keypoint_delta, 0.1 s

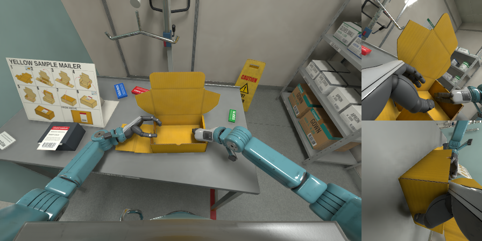R 102 568 374, 8 72 69, -100 5 6, 6, tips 12 35 123, 21 56 124, 4 58 124. L -106 509 351, 97 14 -22, -24 13 -96, 44, tips 15 -18 125, 21 -77 126, 4 -76 125. Base. Head 0 52. Camera 1452, 0 79 62, 100 0 0

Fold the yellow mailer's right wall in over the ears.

R501515499496496503509495502t504509497i500498499m501500500 L499495499498501496500500504t492504498i500500500m499500500 B500500500
